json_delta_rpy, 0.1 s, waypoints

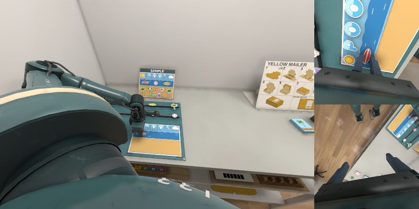R 408 -85 505, 0 0 -100, 0 100 0, 110. L 287 377 16, 0 0 -100, -77 -64 0, 19. Base. Head 45 42. Camera 88 59 548, 53 52 -67, 71 -71 0

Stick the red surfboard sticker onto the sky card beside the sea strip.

{"right": {"position": {"x": -0.1, "y": 0.0, "z": 0.0}}, "left": {"position": {"x": 0.2, "y": 0.2, "z": 0.3}, "rotation": {"roll": -0.4, "pitch": -0.1, "yaw": 0.4}, "grip": 0.22}, "base": {"forward": 0.6, "left": 0.3, "turn_left": 0.0}, "head": {"pan": -0.4, "tilt": -0.2}}
